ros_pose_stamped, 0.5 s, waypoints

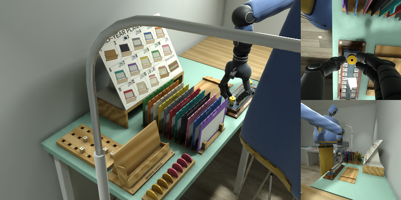R 539 -224 76, 0 1 -100, 93 37 0, 26, tips 0 -25 176, 15 23 178, -15 24 177. Base. Camera -278 716 856, 71 -44 -56, -53 -85 0
pose: {position: {x: 0.5387, y: -0.2241, z: 0.0759}, orientation: {x: -0.562, y: -0.827, z: -0.003, w: 0.001}}
gripper: {position: 0.0262}
thumb: {thumb_x: 0.0000, thumb_y: -0.0250, thumb_z: 0.1763}
index: {index_x: 0.0152, index_y: 0.0233, index_z: 0.1776}
middle: {middle_x: -0.0152, middle_y: 0.0241, middle_z: 0.1775}
base: {forward: 0.0000, left: 0.0000, turn_left: 0.000}

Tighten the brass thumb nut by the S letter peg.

pose: {position: {x: 0.5403, y: -0.2258, z: 0.0778}, orientation: {x: -0.138, y: -0.990, z: -0.003, w: 0.001}}
gripper: {position: 0.0259}
thumb: {thumb_x: 0.0000, thumb_y: -0.0246, thumb_z: 0.1762}
index: {index_x: 0.0152, index_y: 0.0229, index_z: 0.1775}
middle: {middle_x: -0.0152, middle_y: 0.0236, middle_z: 0.1774}
